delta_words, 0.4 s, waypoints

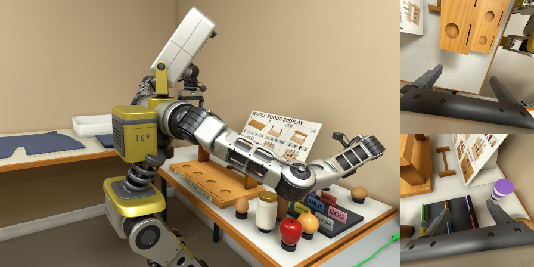R 452 342 839, -23 69 69, 87 -17 46, 86. L -45 201 1222, 0 100 0, -85 -1 -53, 110. Base. Camera 462, 1 24 97, 100 -3 0

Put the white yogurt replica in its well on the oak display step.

R right 50 down 15 away 75 tipnear 11 cw 16 tipleft 7 B500500500
